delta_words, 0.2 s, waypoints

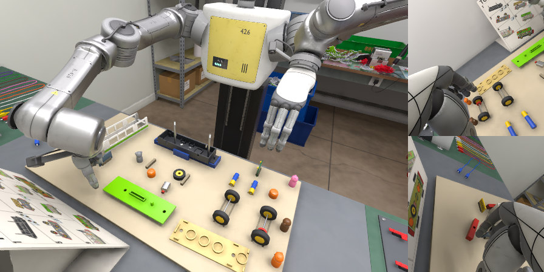R -283 451 412, 0 100 0, -48 0 87, 44, tips 12 9 134, 16 92 135, 7 47 80, -11 43 71. L 189 289 433, 0 100 1, 47 0 88, 104, tips 9 10 133, 25 -112 135, 6 -113 135, -11 -113 131. Base. Camera 505, 4 59 80, 100 -6 0

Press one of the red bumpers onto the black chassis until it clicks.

R left 4 up 2 away 4 close 1t500499500i500500500m500500500r501500500 L right 0 tipaway 0m500500500 B500500500
